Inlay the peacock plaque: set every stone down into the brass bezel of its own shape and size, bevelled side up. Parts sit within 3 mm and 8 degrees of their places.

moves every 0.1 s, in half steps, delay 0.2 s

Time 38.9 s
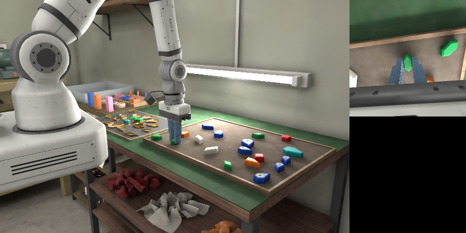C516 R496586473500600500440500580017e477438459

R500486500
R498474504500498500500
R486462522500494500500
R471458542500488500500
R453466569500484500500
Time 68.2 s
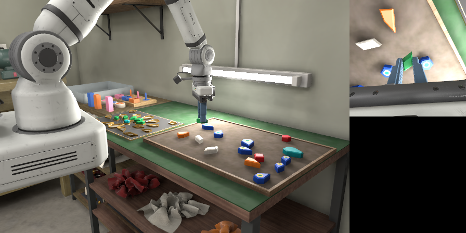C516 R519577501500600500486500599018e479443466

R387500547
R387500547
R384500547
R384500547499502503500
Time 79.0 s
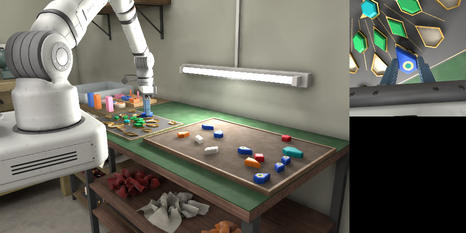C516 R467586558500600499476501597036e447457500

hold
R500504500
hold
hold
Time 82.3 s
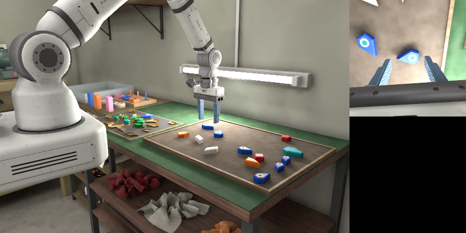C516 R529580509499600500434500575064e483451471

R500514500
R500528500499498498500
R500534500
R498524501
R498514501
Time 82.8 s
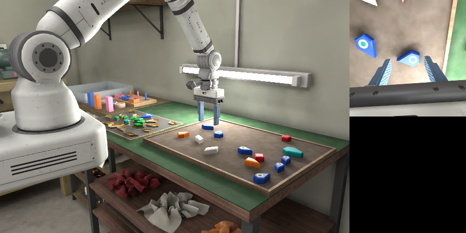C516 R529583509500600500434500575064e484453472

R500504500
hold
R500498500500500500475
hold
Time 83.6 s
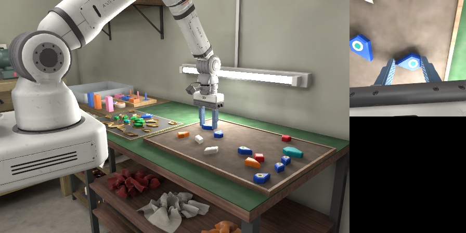C516 R529587510500600500433500574050e484455473

R500498500
R500486500
R498474501500502500500
R482462513500508500500
R461458527501518502500
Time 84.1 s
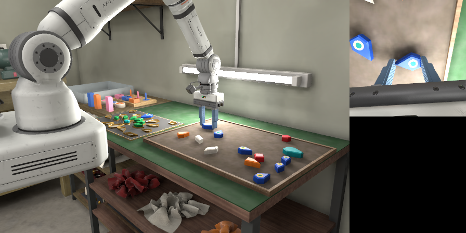C516 R529585510500600500433500575049e484454473

R435464547500526500500
R419476559500532500500
R410488567500536500500
R409496568501536502500
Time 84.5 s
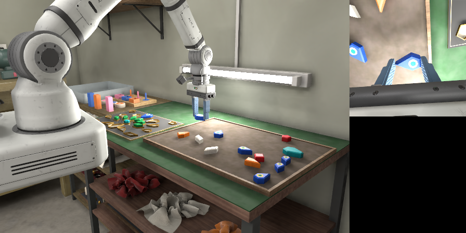C516 R520578516500600500444500583049e478449474

R407498569501536502500
R407498569501536502500
R407498569500536500500
R409500568500536500500
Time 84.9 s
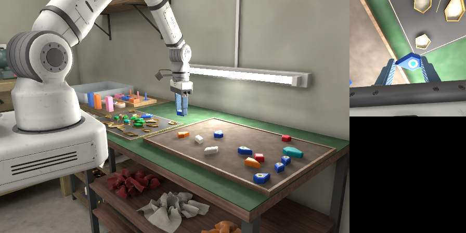C516 R502577530500600500466500594049e468447481

R409500568500536500500
R407500567501536502500
R407500567501536502500
R409500568501536502500
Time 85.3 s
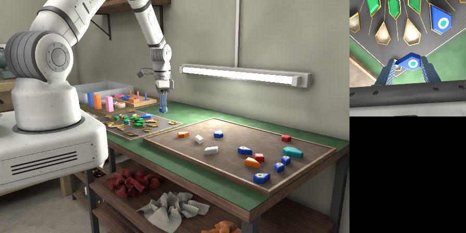C516 R484577544500600499491501600049e457448489

R409502568500536500500
R409504566500536500500
R421510558502536499500
R435516547503534501500
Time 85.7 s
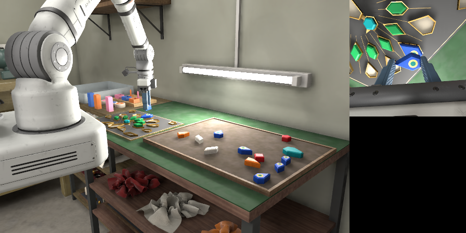C516 R466577557500600499516501599049e447451496

R458522531501528502500
R477522516501520502500
R492514506500512500500
hold
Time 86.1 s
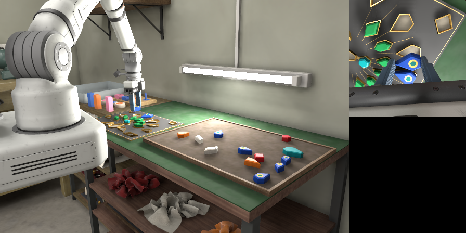C516 R454581566500600499536501593049e439456501

hold
hold
R503510501501498502500
R501518502
R501524502
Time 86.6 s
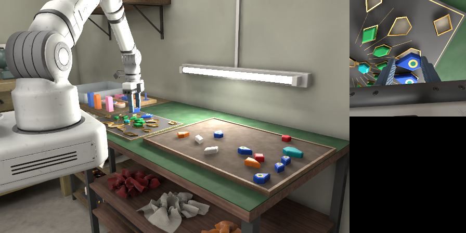C516 R453582566500600500540500592049e439457503

R500520500
R500518500
R500514500
hold
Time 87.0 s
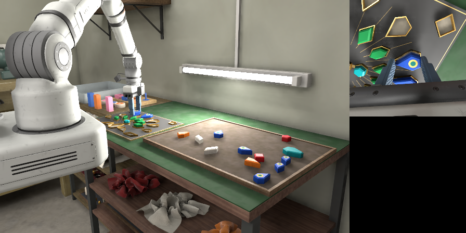C516 R454586566499600500539500592049e440460504

R500502500
R500502500
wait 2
R500502500500500500510
R500502500500500500509
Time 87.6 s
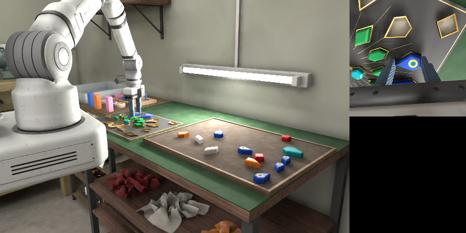C516 R454588566499600500539500592049e440461505

hold
hold
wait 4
R500492500
R500480500
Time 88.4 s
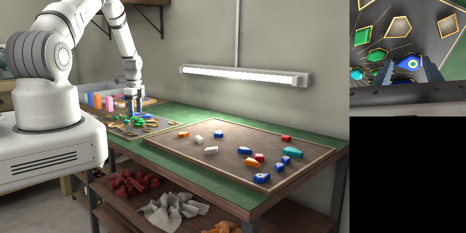C516 R454588566499600500539501592058e440461505

R509464492
R525452476
R548452457
R569462438500502500500
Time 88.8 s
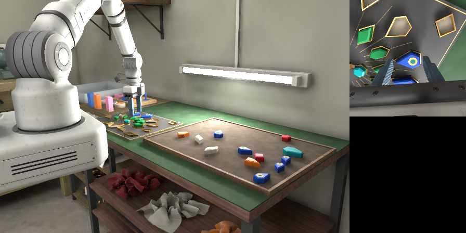C516 R454585566499600500539501592058e440459503

R583478423500504500506
R588490417
R588498417499502498500
R589500418499502498500
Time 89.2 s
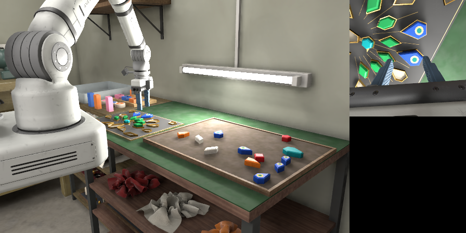C516 R466577555499600500540500592058e446450495

R589500418
R590500416500504500500
R588500417
R588500417499504498500
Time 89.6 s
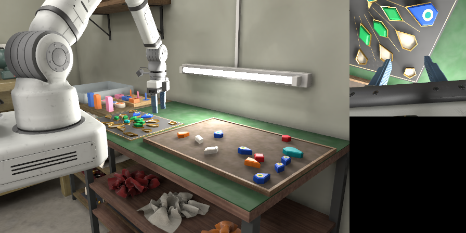C516 R484577538500600500541500591064e457446487

R588500417
R589500418499502498500
R589500418500502500500
R588500417500504500500
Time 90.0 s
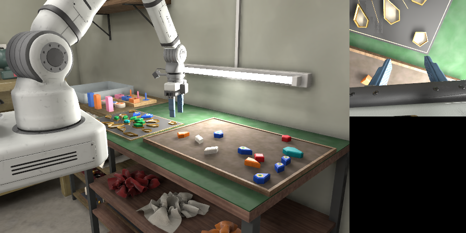C516 R501577521500600500543500590064e467444478

R588500417
R588500417
R583504423499502498500
R573506433499504498500
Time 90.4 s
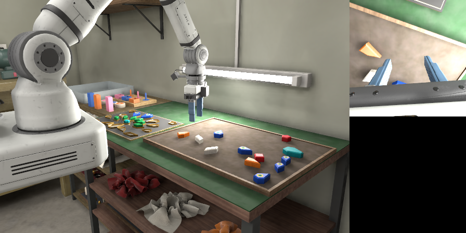C516 R519577505499600501545500589064e477444469

R552512449
R534516469
R516516484
hold
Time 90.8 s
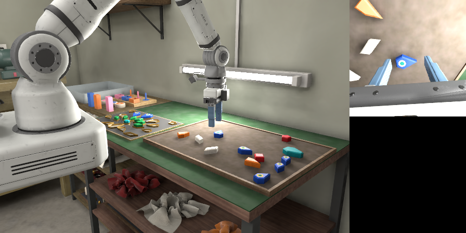C516 R534578491500600501547500588064e485446461

R501502497500502500500
R500500500
hold
hold
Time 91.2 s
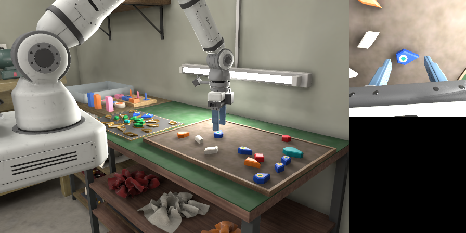C516 R536580489500600500547500588064e487448460

hold
R500514500
R500528500
R498532501
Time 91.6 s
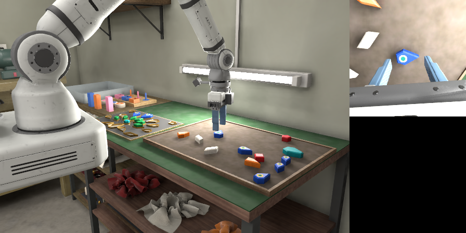C516 R536581489500600500547500588064e488448460

R500524500
hold
R500506500
R500500500
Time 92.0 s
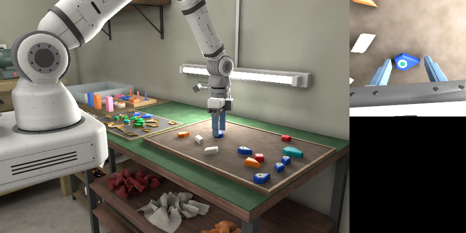C516 R536586489500600500547500588064e490451462

R500500500500500500475
R500498500
hold
hold
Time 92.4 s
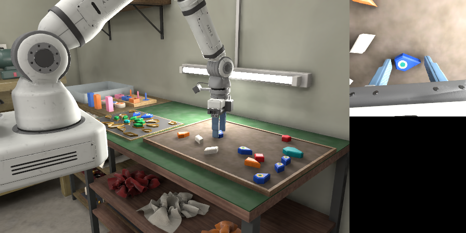C516 R536587490500600500547500588064e490452462

hold
hold
R500496500
R500490500
R498480501499494498500
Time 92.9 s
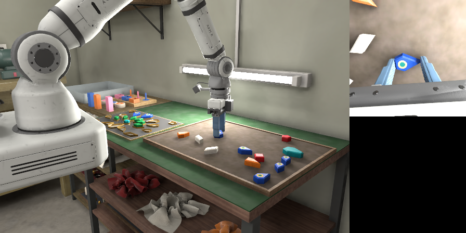C516 R536587490500600500547500588049e490452462

R494472502499484498500
R485468510500474500500
R475468520500466500500
R466474531498460501500
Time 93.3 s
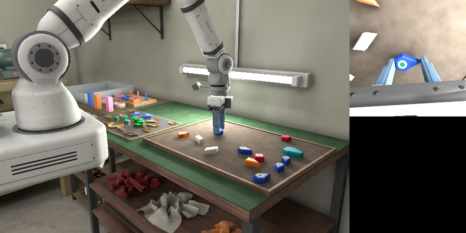C516 R535583490500600500543500590049e488449461

R459482536498458501500
R459488536500458500500
R458492534500458500500
R457494537501458502500
